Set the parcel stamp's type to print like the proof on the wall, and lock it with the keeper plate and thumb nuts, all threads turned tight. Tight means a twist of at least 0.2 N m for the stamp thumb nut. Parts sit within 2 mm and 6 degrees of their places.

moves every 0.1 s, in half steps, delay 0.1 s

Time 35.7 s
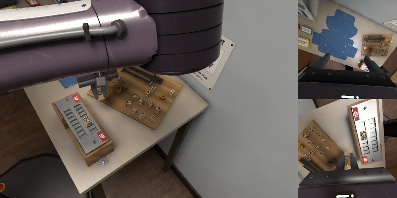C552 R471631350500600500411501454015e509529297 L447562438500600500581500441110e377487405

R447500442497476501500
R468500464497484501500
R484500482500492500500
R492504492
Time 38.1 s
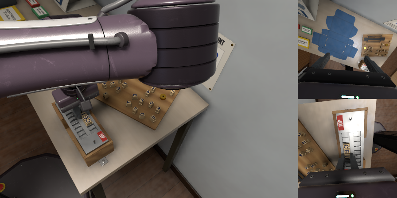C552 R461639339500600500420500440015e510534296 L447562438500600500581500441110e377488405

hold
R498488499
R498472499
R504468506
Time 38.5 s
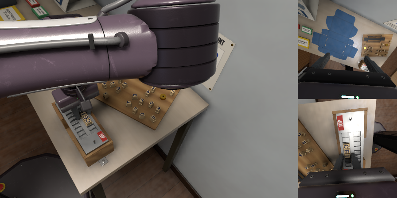C552 R461638339500600500420500440025e510533296 L447562438500600500581500441110e377488405

R512476523500498500500
R527488547500496500500
R545496572500494500500
R557504593500494500500e485492548
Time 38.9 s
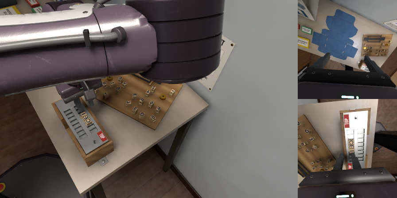C552 R464634342500600500421500439025e509530296 L447562438500600500581500441110e377488405

R564514603500494500500
R565526605500492500500
R566542608500492500500
R558548596501494498500
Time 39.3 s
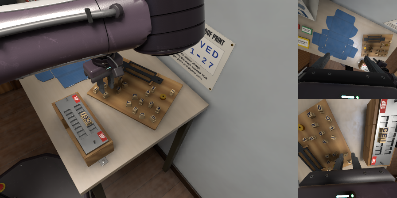C552 R479637366500600500424499435025e506531308 L447562438499600500581500442110e377488405

R548544576501494498500
R532532551
R517518527503498499500
R507508510
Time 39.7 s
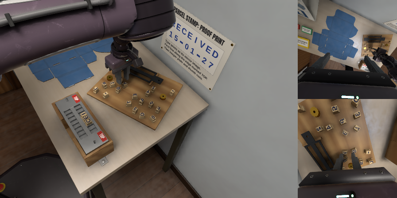C552 R490646384500600499427499432025e500537321 L447563438500600500581500441110e377488405

R502506501
R499506497
hold
hold
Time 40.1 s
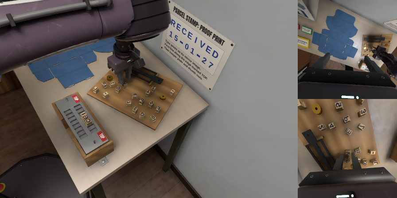C552 R491648385500600500427500431025e499538322 L447562438500600500581500441110e377488405

hold
hold
R499508497500498500500
R499518497500496500500
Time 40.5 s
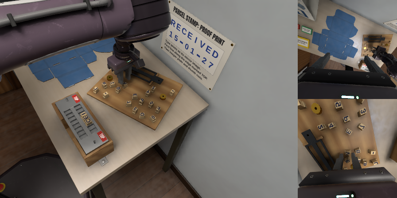C552 R491648385500600500427500431025e499538322 L447562438500600500581500441110e377488405

R497522497
R499522497500500500475
R498514499
hold
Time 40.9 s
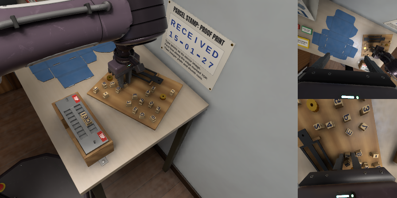C552 R491654385500600500428500430025e498541323 L447562438500600500581500441110e377488405

hold
hold
hold
R499496497
R499482497
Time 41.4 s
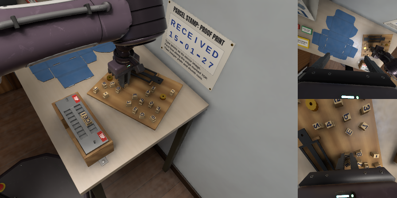C552 R491654385500600500428500430015e498542324 L447562438500600500581500441110e377488405

R499462497
R498436499
R496418494
R486418483
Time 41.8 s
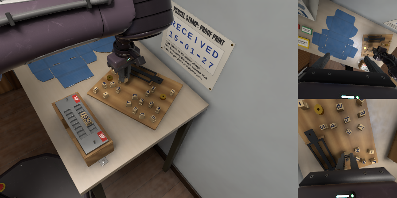C552 R491643385500600500428500430015e499537322 L447562438500600500581500441110e377488405

R474434465500502500500e511458474
R458458442500506500500
R443480420500508500500
R433494405498508499500
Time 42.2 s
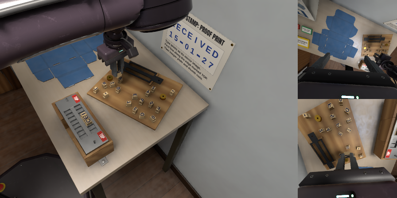C552 R485632378500600501427501432015e503527314 L447562438500600500581500441110e377487405

R428498401498508499500
R424500399499508502500
R426500400499508502500
R439500416500506500500e505506478
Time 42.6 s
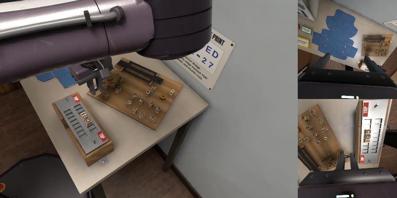C552 R470631356500600500423500436015e508528303 L447562438500600500581500441110e377488405

R451502437500506500500e501500492
R470500463e502500495
R487500481
R492504492
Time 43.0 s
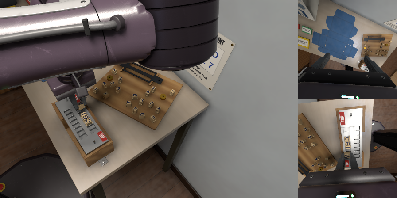C552 R460631342500600501420501440015e509529299 L447562438500600500581500441110e377487405

R497510497
R498508499
R498504499
R498502499
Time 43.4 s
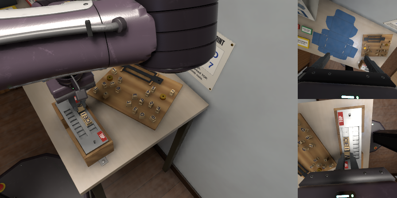C552 R459633341500600500420500440015e509530299 L447562438500600500581500441110e377487405

hold
hold
hold
R498508499
R498518499
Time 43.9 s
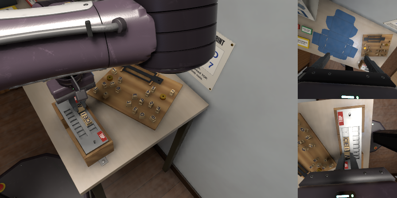C552 R459633341500600500420500440015e509530299 L447562438500600500581500441110e377487405

R498520499
R498518499
R498514499
R496512498
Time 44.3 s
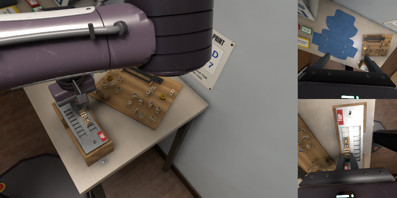C552 R459637342500600500420500440015e509533300 L447562438500600500581500441110e377487405

R496508498500500500500
R498500499
hold
hold
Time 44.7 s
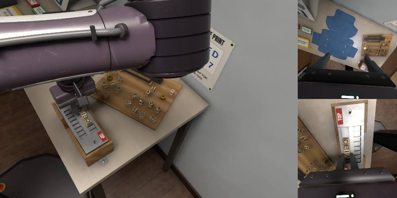C552 R459639341500600500420500440015e509534301 L447562438500600500581500441110e377487405

R498498499500500500510
hold
hold
hold
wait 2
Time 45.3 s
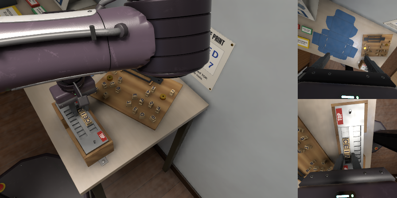C552 R459639342500600500420500440025e509534301 L447562438500600500581500441110e377487405

R499496497
R499482497
R499470502
R505472518500494500500
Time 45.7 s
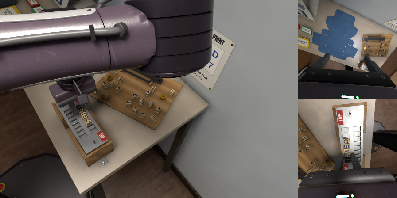C552 R459637341500600500420500440025e509533300 L447562438500600500581500441110e377487405

R517482536500486500500
R534492563500474500500
R546498588500466500500
R554508605500460500500e479492557
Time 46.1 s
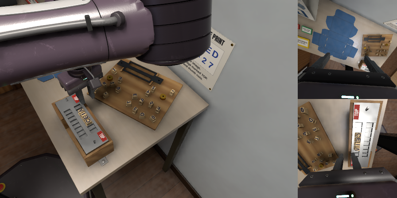C552 R465633352500600500430500429025e508530302 L447562438500600500581500441110e377487405

R557520613500456500500e471496570
R559536613501454498500
R556548610501456498500
R547546591500464500500
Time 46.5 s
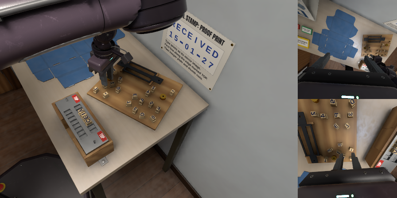C552 R478640377500600499457499410025e502530316 L447562438500600500581500441110e377488405

R537538569502472501500
R522524540503482499500
R510512517
R503508503501498498500
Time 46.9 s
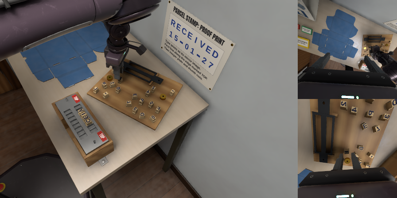C552 R485647391500600499474499403025e494535328 L447563438500600500581500441110e377488405

R501506498
R499504497
hold
hold
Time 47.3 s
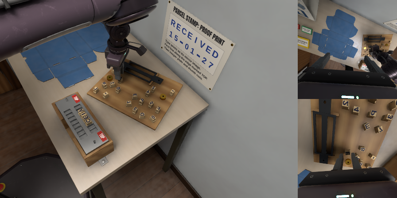C552 R485648391500600500475500403025e494536330 L446562438500600500581500441110e377488405

hold
R499508497
R499518497
R499524497500498500500
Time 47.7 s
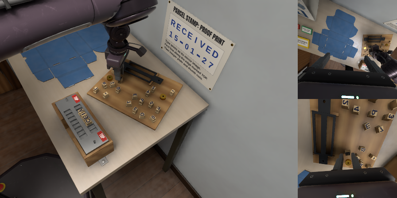C552 R485650391500600500474500403025e494537330 L446562438500600500581500441110e377488405

R499522497502498501475
R498512499
R499502497500500500500
hold
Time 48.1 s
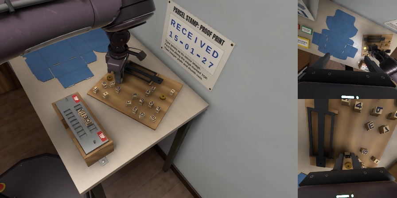C552 R486654391500600500475500403025e493540330 L447562438500600500581500441110e377488405

hold
hold
R498496499
R498482499
R499462497
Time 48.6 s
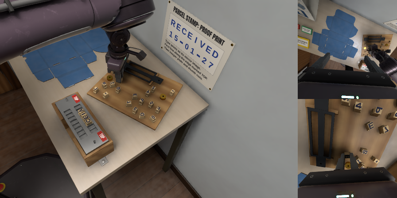C552 R485653391500600500475500403015e493540330 L447562438500600500581500441110e377488405

R499436497
R496418494500502500500
R488418482500508500500
R478434462500514500500
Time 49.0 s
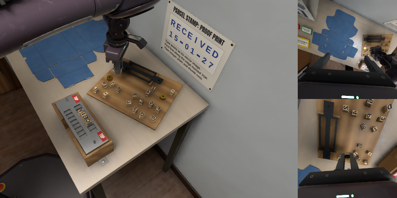C552 R485639390500600501474501403015e495532327 L447562438500600500581500441110e377488405

R462460437500524500500
R448480414497534501500
R440492399497542501500
R434498392500544500500
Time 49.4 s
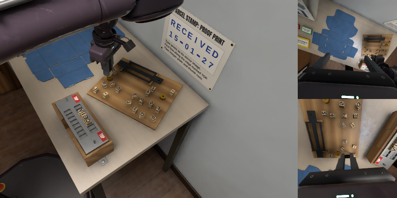C552 R476631376500600500454500411015e501526317 L447562438500600500581500441110e377488405

R430502391500544500500e524508451
R433500394500544500500e518508460
R445500410499538502500e512510468
R457500433499528502500
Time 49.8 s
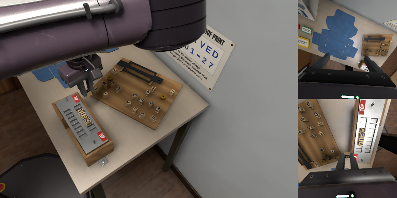C552 R462631352500600501428501431015e507528306 L447562438500600500581500441110e377487405

R474500460498518499500
R487500481498510499500
R492506492
R497510497
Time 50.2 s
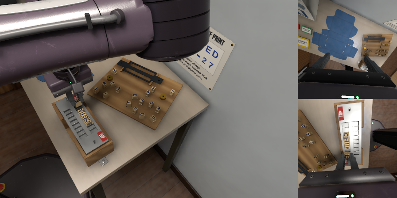C552 R457631345500600500420500440015e508529303 L447562438500600500581500441110e377488405

R498508499
R498504499
hold
hold
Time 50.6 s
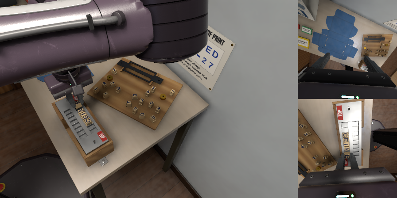C552 R457633345500600500420500440015e508531304 L447562438500600500581500441110e377488405

R498500499
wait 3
R499508497
R500518496
R499520497
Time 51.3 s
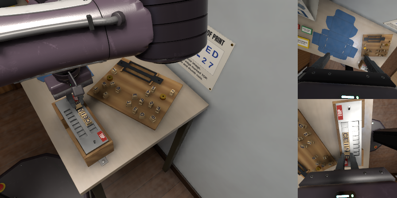C552 R457634344500600500420500440015e508531304 L447562438500600500581500441110e377488405

R499516497
R498514499
R498512499
R498506499
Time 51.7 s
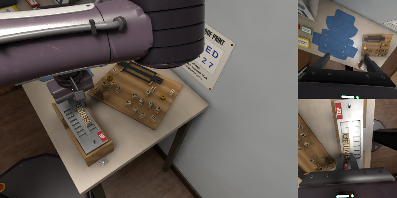C552 R457638344500600500420500440015e508534304 L447562438500600500581500441110e377488405

hold
hold
R498500499500500500510
hold
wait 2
